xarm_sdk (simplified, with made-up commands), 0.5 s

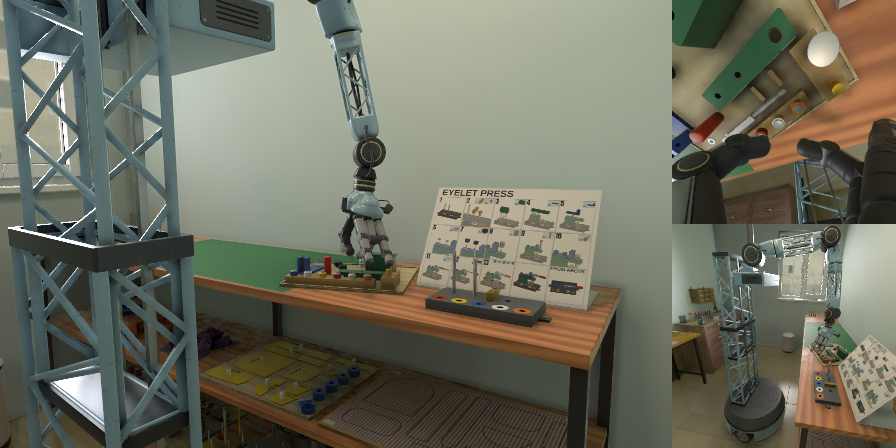R 581 34 91, -16 6 -99, -36 -93 0, 31, tips 0 -29 158, 30 117 163, 0 26 160, -30 118 163. Base. Camera -396 -732 332, 76 64 -12, 65 -76 -1
arm.set_servo_cartesian([581.1, 33.7, 91.0, 179.8, 9.6, -21.3])
arm.set_gripper_position(174)
arm.move_thumb(0.0, -28.6, 158.1)
arm.move_index(30.3, 117.2, 163.4)
arm.move_middle(0.0, 25.8, 160.0)
arm.move_ring(-30.3, 117.6, 163.1)
base.move(0.0, 0.0, 0.0)

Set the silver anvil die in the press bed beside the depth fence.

arm.set_servo_cartesian([579.7, 43.6, 69.8, 180.1, 10.1, -19.7])
arm.set_gripper_position(177)
arm.move_thumb(0.0, -28.3, 158.1)
arm.move_index(30.3, 125.0, 156.8)
arm.move_middle(0.0, 26.5, 160.0)
arm.move_ring(-30.3, 124.4, 156.4)
